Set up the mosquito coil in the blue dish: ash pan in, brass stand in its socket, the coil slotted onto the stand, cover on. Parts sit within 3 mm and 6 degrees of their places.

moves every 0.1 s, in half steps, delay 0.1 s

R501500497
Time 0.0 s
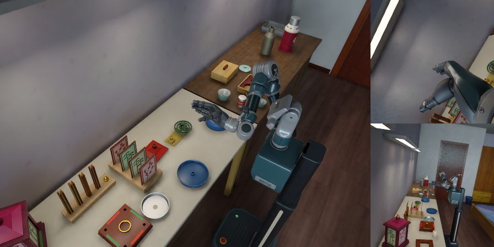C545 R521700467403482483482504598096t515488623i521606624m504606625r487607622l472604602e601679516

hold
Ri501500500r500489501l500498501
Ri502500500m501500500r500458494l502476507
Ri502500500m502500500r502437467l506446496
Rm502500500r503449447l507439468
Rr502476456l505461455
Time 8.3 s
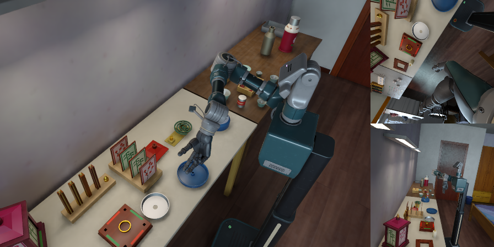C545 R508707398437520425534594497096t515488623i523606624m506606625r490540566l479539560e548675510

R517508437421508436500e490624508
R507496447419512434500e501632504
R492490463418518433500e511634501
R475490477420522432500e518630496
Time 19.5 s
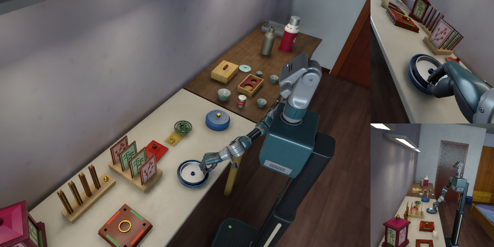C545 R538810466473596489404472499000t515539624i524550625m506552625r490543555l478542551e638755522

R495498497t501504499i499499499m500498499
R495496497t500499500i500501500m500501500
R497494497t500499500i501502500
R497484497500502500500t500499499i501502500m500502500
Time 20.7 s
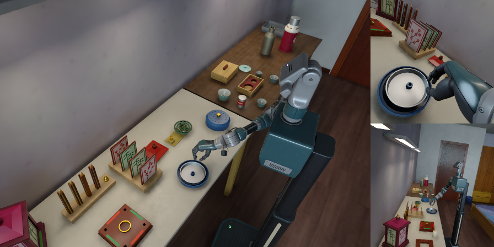C545 R527794478468594487408473529015t515532625i524561625m506561625r490541562l478540556e635755523

R459486548488534502500e478512491
R459488548488534502500r500500501
R461492547488534502500
R461494547488534502500
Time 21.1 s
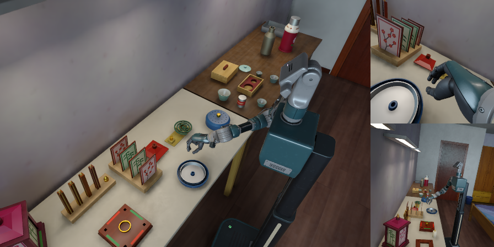C545 R518791489464592487419476553014t515532625i524561625m506561625r490540566l479539559e630757520

R461496547490534501500
R461498547490534501500
R459500548488532502500e463514483
R458500550488532502500e459510486
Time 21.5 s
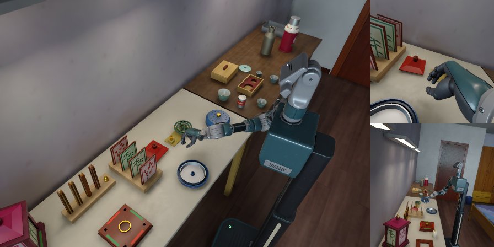C545 R508791500459591488437482575014t515532625i524561625m506561625r490540566l479539559e622762515

R458502550488534502500e456510483
R456506553488534502500
R453508554490534501500
R453512556490532501500
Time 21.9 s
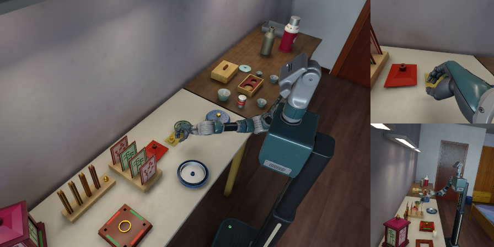C545 R498792512455589490457489589014t515532625i524561625m506561625r490540566l479539559e612764511

R457518553492528501500
R467518541494520500500
R479514526496512501500
R491508510
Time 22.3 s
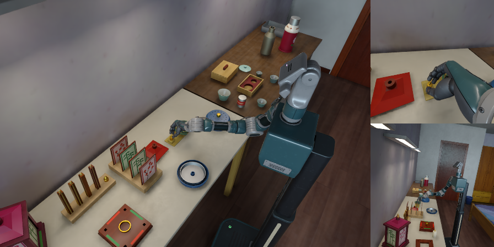C545 R490796522454588491471494595014t515532625i524561625m506561625r490540566l479539559e604764507

R499502503501502502500
hold
hold
hold
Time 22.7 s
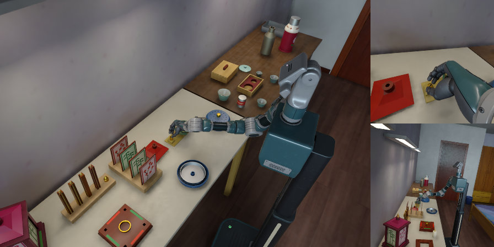C545 R490796522453588492472494596014t515532625i524561625m506561625r490540566l479539559e603764507

hold
R499498496
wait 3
R501504502t500495500i500506500m500506500
R499512509t500489500i500511500m500511500e497494509
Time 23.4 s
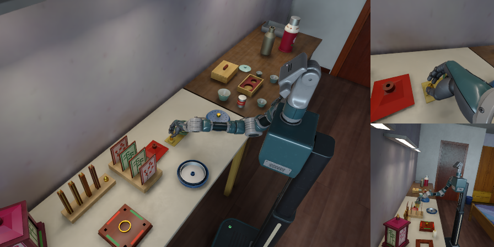C545 R490796522453588492472494596014t515532625i524561625m506561625r490540566l479539559e603764507

R500516513
R499518511
R501522504
R500520500
